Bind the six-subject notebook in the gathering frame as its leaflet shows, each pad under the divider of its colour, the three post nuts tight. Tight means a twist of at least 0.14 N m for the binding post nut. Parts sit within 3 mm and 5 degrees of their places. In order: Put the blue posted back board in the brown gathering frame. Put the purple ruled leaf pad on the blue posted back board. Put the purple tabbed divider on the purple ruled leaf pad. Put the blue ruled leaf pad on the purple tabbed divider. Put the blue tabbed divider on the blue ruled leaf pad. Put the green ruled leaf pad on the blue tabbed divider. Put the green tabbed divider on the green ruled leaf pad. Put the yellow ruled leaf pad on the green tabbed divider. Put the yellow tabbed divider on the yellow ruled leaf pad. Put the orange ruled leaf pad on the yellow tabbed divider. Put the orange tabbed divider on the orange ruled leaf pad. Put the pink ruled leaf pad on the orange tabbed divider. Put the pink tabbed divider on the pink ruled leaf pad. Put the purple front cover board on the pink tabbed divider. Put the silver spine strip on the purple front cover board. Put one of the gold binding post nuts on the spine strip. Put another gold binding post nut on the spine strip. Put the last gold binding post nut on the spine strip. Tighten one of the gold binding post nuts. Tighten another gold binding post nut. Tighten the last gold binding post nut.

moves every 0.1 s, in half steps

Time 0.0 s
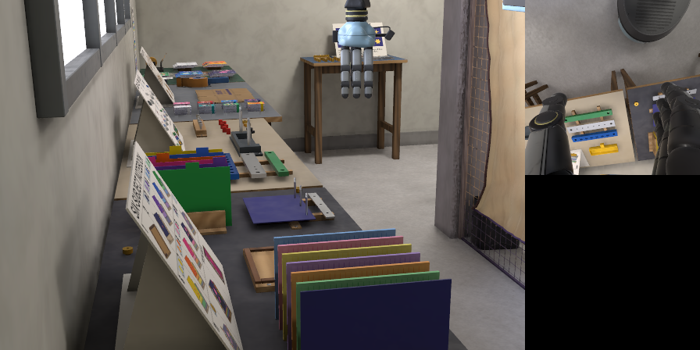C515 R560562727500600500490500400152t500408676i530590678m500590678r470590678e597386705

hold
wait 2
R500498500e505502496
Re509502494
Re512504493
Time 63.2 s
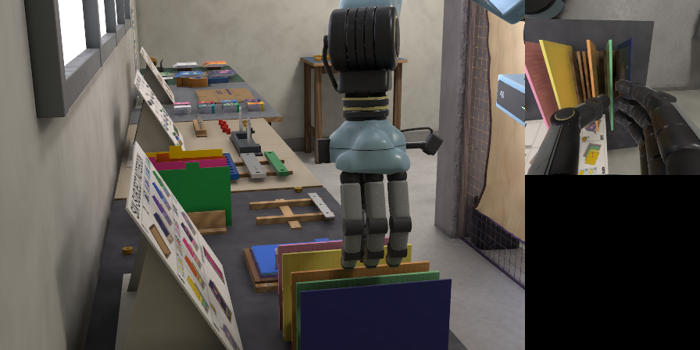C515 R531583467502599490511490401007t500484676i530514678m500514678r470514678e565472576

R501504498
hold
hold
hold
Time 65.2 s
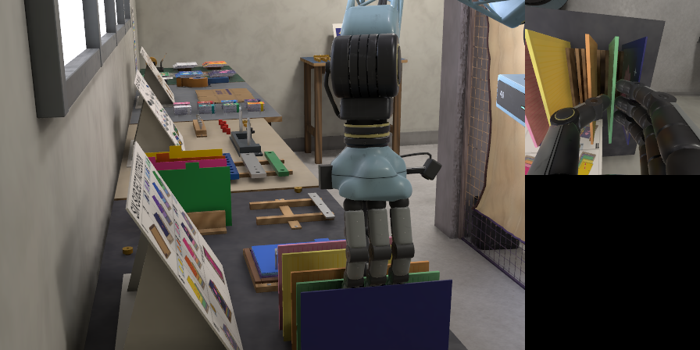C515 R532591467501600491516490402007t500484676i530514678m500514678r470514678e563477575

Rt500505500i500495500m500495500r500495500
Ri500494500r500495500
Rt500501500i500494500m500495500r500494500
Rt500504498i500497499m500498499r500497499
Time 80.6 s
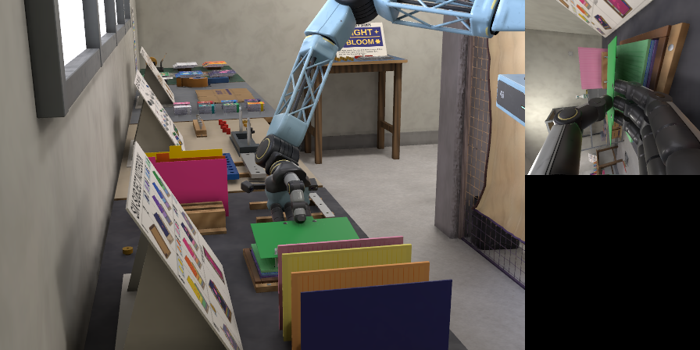C515 R513611583514526405497596526000t500490674i530508677m500509677r470509677e556502696

hold
hold
R501502498t500513494i500492497m500492497r500493498
R501504498t500505498i500497499m500497499r500498499
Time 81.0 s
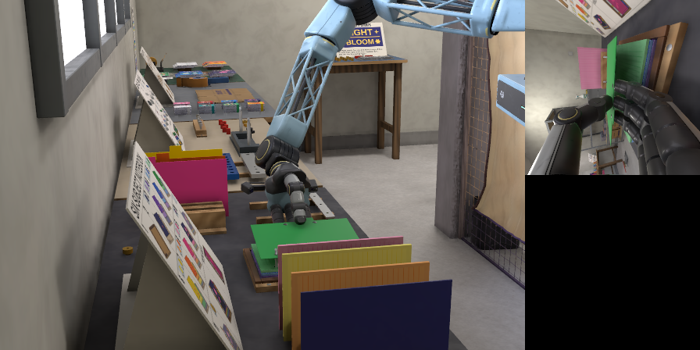C515 R513612583514526405497596526000t500490675i530508678m500509677r470509677e556502696

R500506500t500499500i500501500m500501500r500501500
R501508498
R501510498t500499500i500501500m500501500r500501500
R500510500m500501500
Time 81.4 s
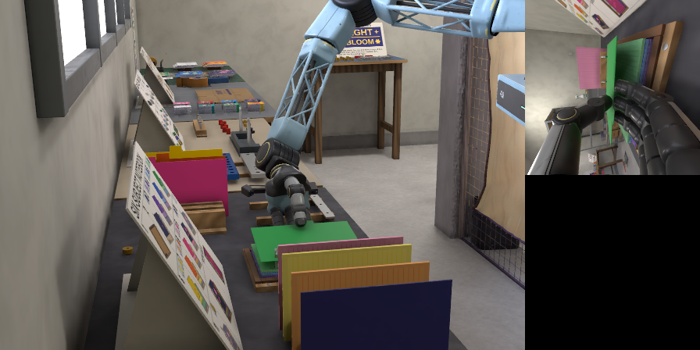C515 R513614583514526405497597526000t500488675i530510678m500511678r470511677e556503695

R498508506t500498500i500502500m500502500r500502500
R497506515
R497506522r500503500
R495506528t500500499r500504500
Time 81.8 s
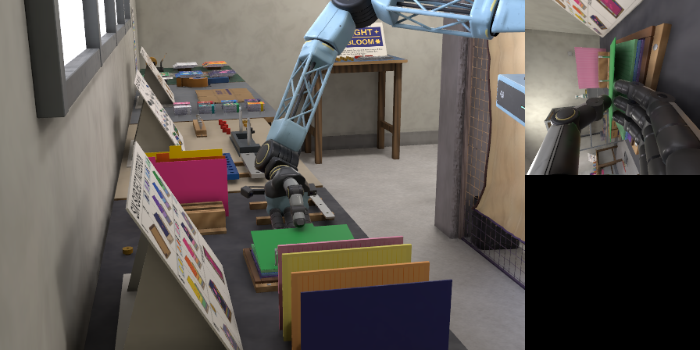C515 R513615585514526405497596526002t500486675i530512678m500512678r470511677e556504696

R494500542
R492488555501498503500r500501500
R492468543505494518500r500499500
R497450515510490536500t500500501i500501500
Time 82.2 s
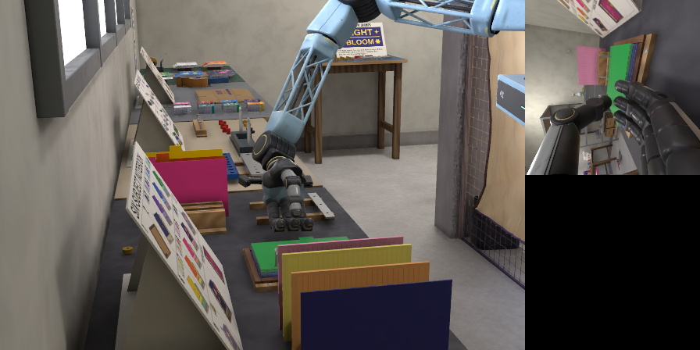C515 R511611595514529406488595528002t500486674i530512678m500512678r470513677e558501699

R504436483515484553500t500499501i500502500m500501500r500500501
R507430464519478564500t500498501r500501501
R510434446521474569500t500498501m500502500
R510440432521470569500t500498501
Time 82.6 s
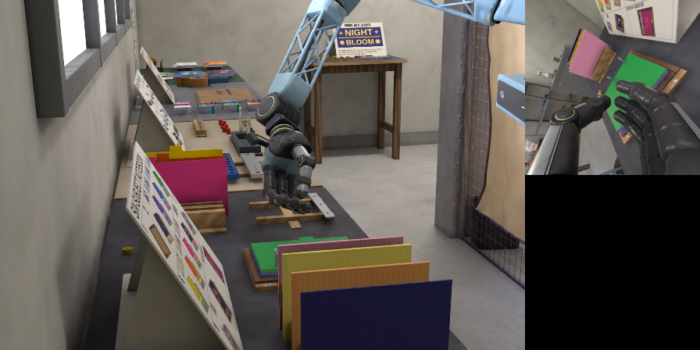C515 R513598587511547413444575534005t500485675i530514678m500514678r470513678e563481697

R512448421520466567500
R512452414521462565500
R515458406522460563500
R517460403522458561500
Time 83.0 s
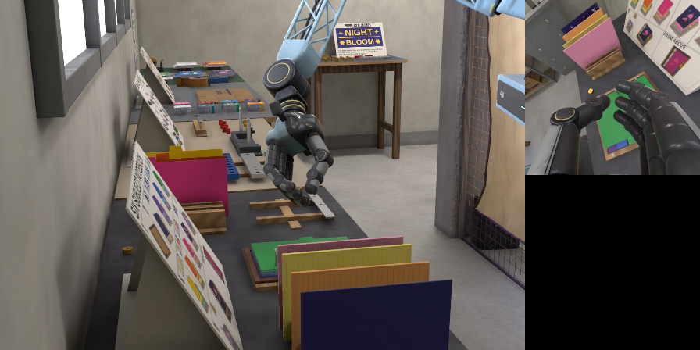C515 R515590571508562422412541524007t500484676i530514678m500514678r470514678e564466686

R518464399521454558500
R516468397522452556500
R517472396523450552500r500501500e503436379
R519474397522448549500e504448384
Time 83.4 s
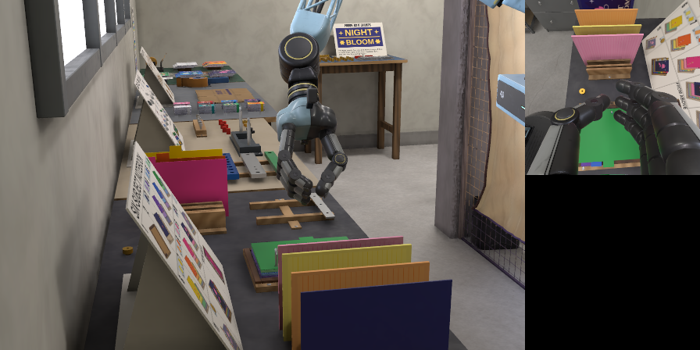C515 R519584548505577437401498489007t500484676i530514678m500514678r470514678e564452663

R516478397524446547500e504462387
R515480396525442546500e504472387
R516482397524442540500e502482390
R516486402522444535500e505486390
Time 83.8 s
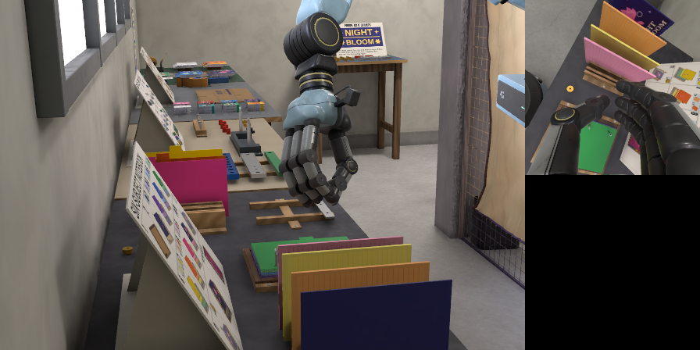C515 R522580527503587452418474449007t500484676i530514678m500514678r470514678e564447641

R515490406524442533500e508490385
R515494404525438531500e509496380
R515496404526434530500e506508381
R515500406526432525500
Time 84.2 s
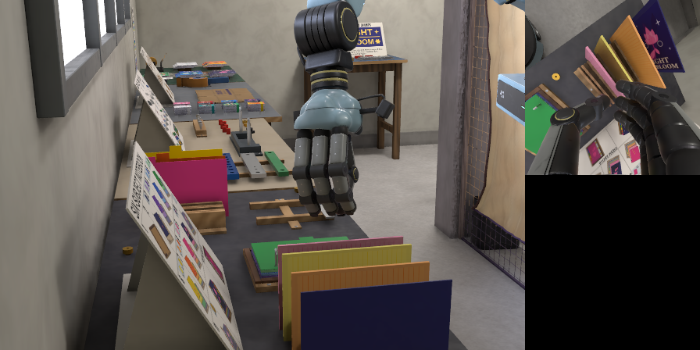C515 R525579508502595468456472415007t500484676i530514678m500514678r470514678e565447618

R514504418526434522500
R511510430525438517500
R509512448521446512500
R506516463519454508500
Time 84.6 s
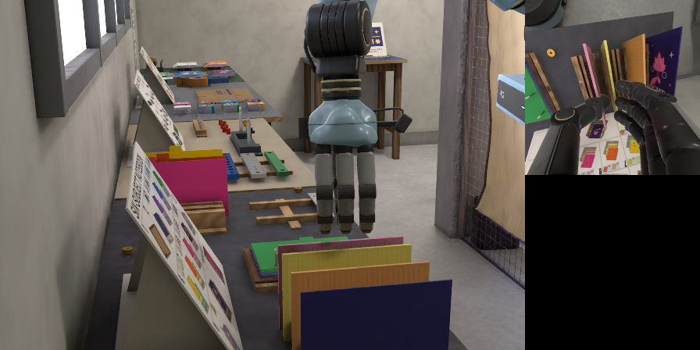C515 R527581495502599485498485401007t500484676i530514678m500514678r470514678e564454600

R505514479515464506500
R503512488511474505500
R501508496506484502500
hold
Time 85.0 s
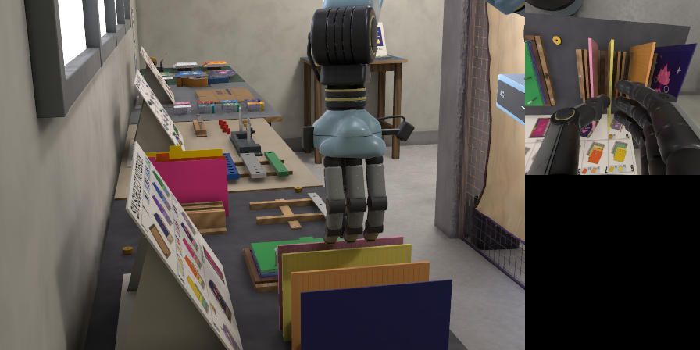C515 R527583493501600492515492401007t500484676i530514678m500514678r470514678e564459593

hold
hold
hold
hold
R521500505
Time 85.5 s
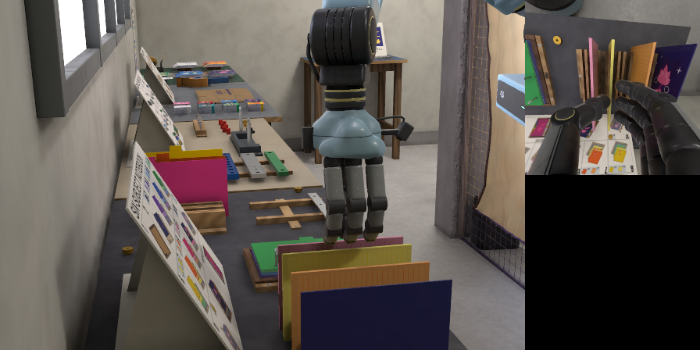C515 R527583493501600492515492401007t500484676i530514678m500514678r470514678e563459593

R538504509501500503500
R532514507503500502500
R513526502506500502500
R498532499509500501500
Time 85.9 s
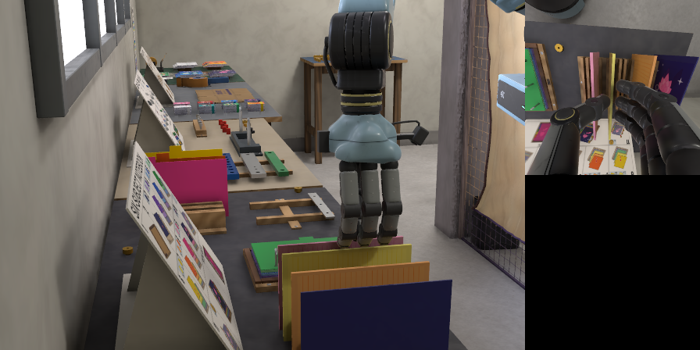C515 R532586494500600494515494401007t500484676i530514678m500514678r470514678e565457591

R501528498509500501500
R502522501
R500518500e493514496
R497510501
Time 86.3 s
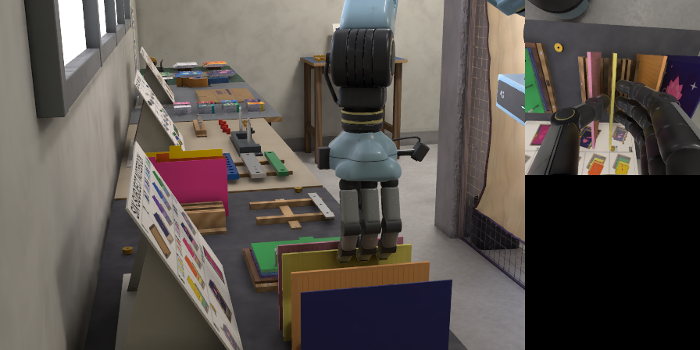C515 R532591494500600498515498401007t500484676i530514678m500514678r470514678e565461588

R500506500
hold
hold
hold
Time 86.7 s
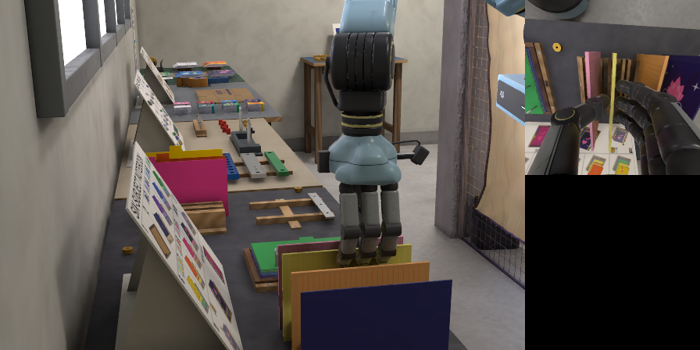C515 R532592494500600498515498401007t500484676i530514678m500514678r470514678e564462588

Rt500502500i500499500m500499500r500499500
Rt500505500i500495500m500496500r500496500
hold
Rt500505500i500495500m500495500r500496500
Rt500501499i500499499m500499500r500500499
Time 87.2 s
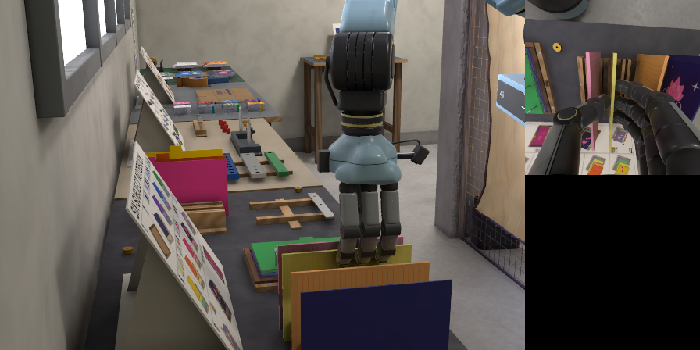C515 R532592494500600498515498401002t500486677i530511679m500512678r470512678e564461588

Rt500509496i500495498m500496498r500496498
Rt500517492i500491496m500492497r500492497
Rt500522489i500488495m500489495r500489496
R500496500
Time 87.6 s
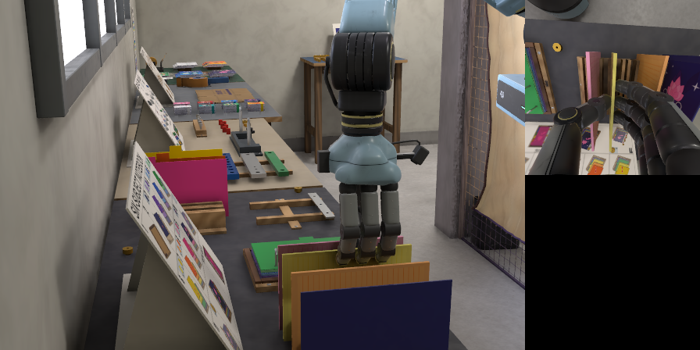C515 R532592494500600498515498401000t500488676i530511678m500511678r470511678e564462588

R500476500t500521489i500488495m500489495r500489496
R500450500
R502420501
R502396501
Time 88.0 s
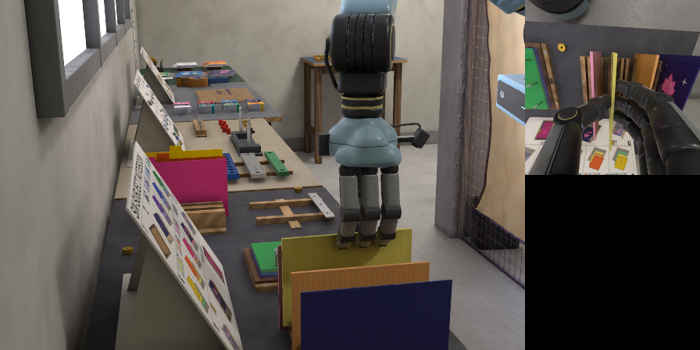C515 R532583494499600498515498401000t500488676i530511678m500511678r470511678e567457590

R500380500498504499500
R500372500495514497500e527446535
R499380504486534495500e528442548
R499394509480554491500e531438557
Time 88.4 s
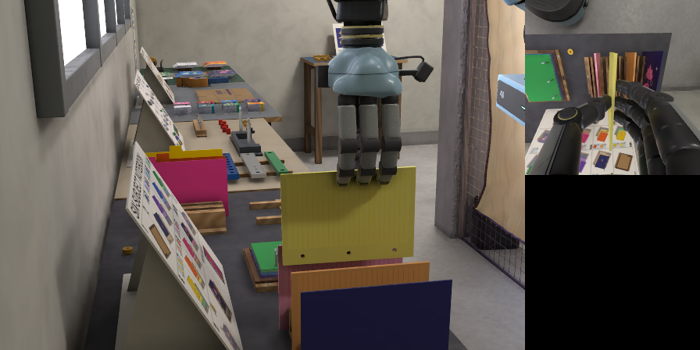C515 R532559494500600493504493400000t500488676i530510678m500511678r470511678e573445597

R496420517475566488500e528444562
R492446523474568485500
R490474532475568480500
R489490541474568475500
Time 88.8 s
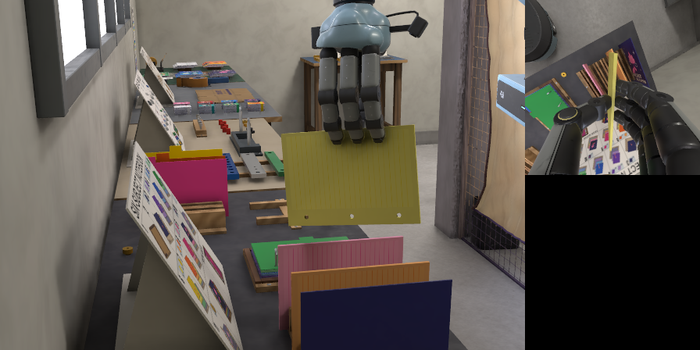C515 R531546498502597475457478412000t500488676i530510678m500511678r470511678e578434610

R488504550474566470500
R485516558474564468500
R485524565475564466500
R483530571474562463500
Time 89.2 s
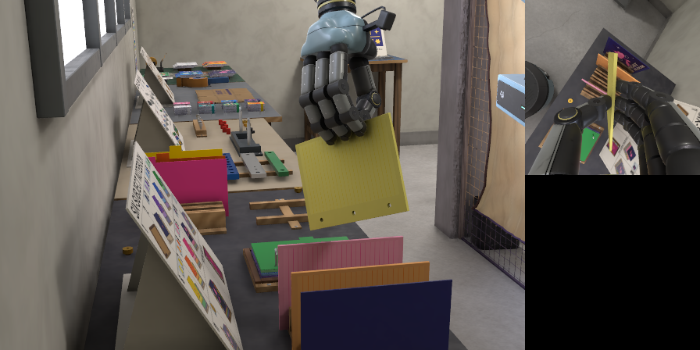C515 R529549508506590456419479445000t500488675i530510678m500511678r470511678e578432625

R482536580476560460500
R481544586477556455500
R480548590476554453500e455558627
R480550593476552453500
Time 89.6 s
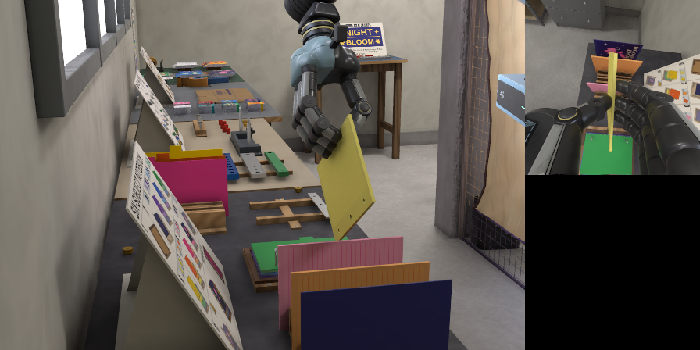C515 R525557524510579439401501485000t500488675i530511678m500511678r470511678e572438646

R479554599479548449500
R479558602478546447500
R479562606478544444500
R477566612477542441500
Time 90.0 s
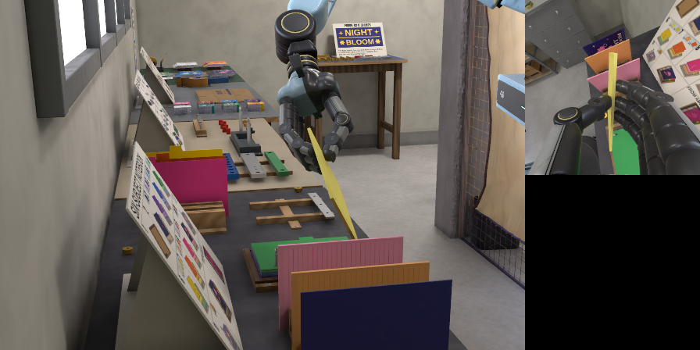C515 R521568544513564424408537516000t500488675i530510678m500511678r470511678e565455673

R479570614478540439500
R478572611479536438500
R479576606479532438500
R479578602481530436500
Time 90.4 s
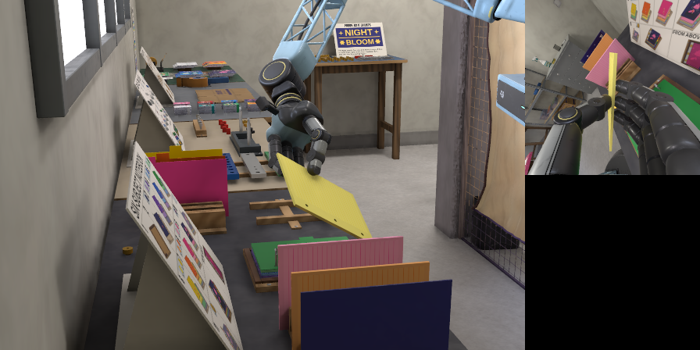C515 R517582567515546412439574528000t500488675i530510678m500511678r470511678e564477695

R484580588481526439500e497610561
R486576570482520444500e496604545
R491570549485516451500
R494560530489512459500
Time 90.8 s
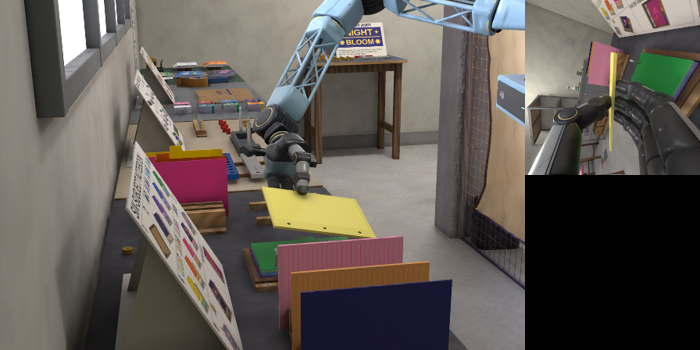C515 R514596581516530406474593525000t500488675i530510678m500511678r470511678e563498705

R497550512492508468500
R499538502493506478500
R499522497496504488500
R501508498
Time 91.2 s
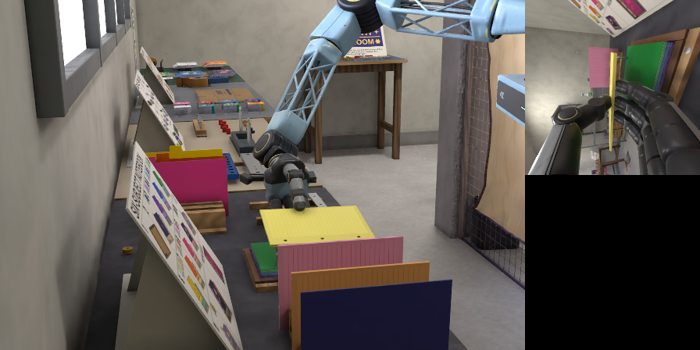C515 R513606584515521403496598520000t500488675i530510678m500511678r470511678e561508705

hold
hold
R488498499498498499500
R477498499
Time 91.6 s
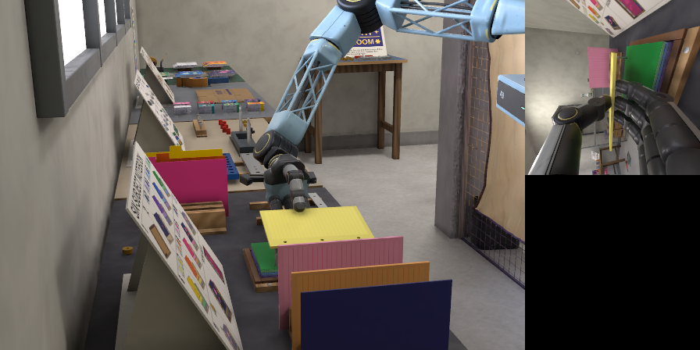C515 R513606584515521403496598521000t500488675i530510678m500511678r470511678e560508705

R475498498
R481498499
R490498500
hold
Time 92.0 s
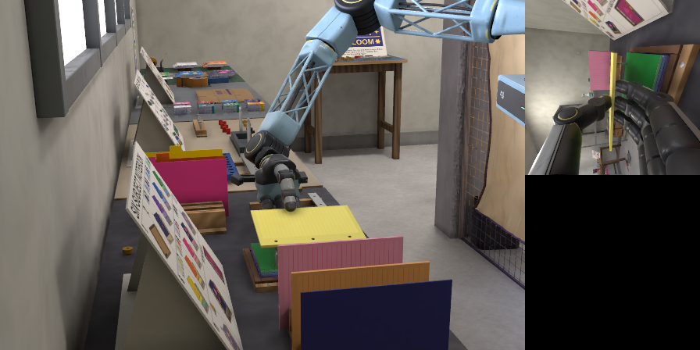C515 R509605583516521403497598520000t500488675i530510678m500511678r470511678e559509702

R500500500499500497500
hold
hold
R501506498
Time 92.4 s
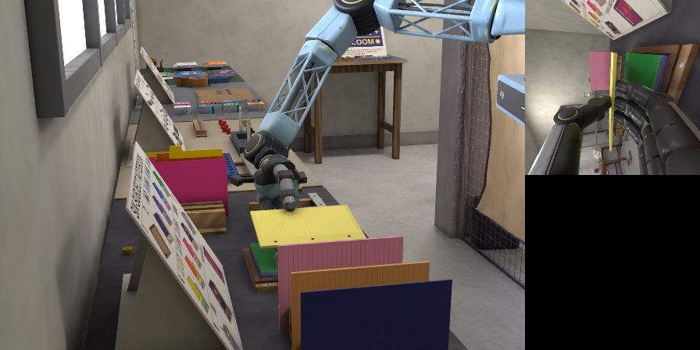C515 R508605583517520403498598520000t500488675i530510678m500511678r470511678e559509702

R501514498
R499516497
R498514499
R501510498
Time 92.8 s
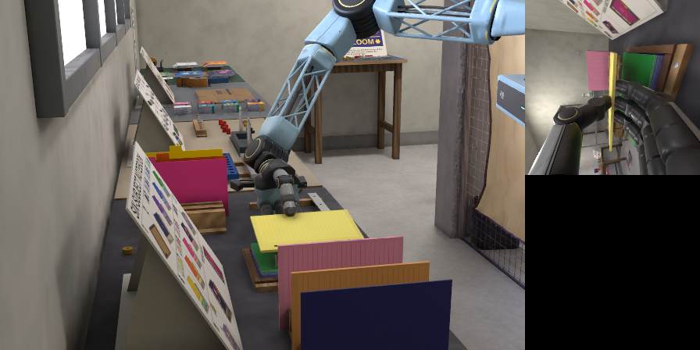C515 R508608583517520403498598520000t500488675i530510678m500511678r470511678e558511701

R501508498t500520490r500488495
R501508498
R500508500
R500508500
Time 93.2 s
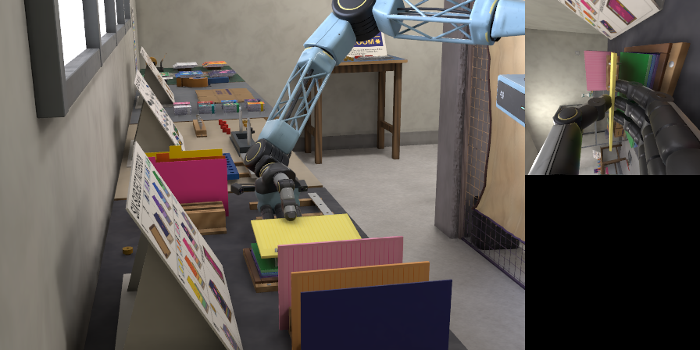C515 R509610583517520403498598520000t500488676i530510678m500511678r470511678e558513701

R500508500
hold
hold
hold
Rt500515493i500491496m500491496r500491496
